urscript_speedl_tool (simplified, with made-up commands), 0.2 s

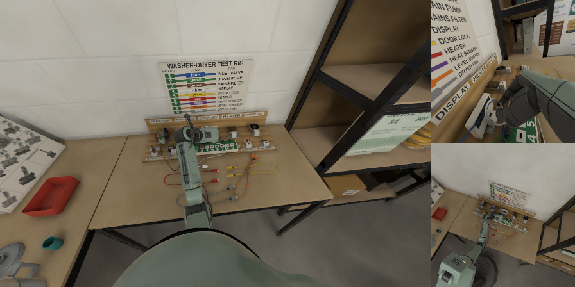R -33 586 655, -5 71 70, 100 1 6, 1, tips 20 42 147, 22 71 149, 9 54 76, -14 52 67. Base. Head -17 46. Camera 1516, 0 72 70, 100 0 0

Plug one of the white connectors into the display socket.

speedl(in_tool([0.000, 0.000, 0.043, 0.00, 0.00, 0.00]), a=5)
rq_move(255)
set_thumb([0.006, -0.002, 0.000])
set_index([0.000, 0.000, 0.000])
set_middle([0.000, 0.000, 0.000])
set_ring([0.000, 0.000, 0.000])
set_base([0.000, 0.000, 0.00])
set_head([0.00, 0.00])
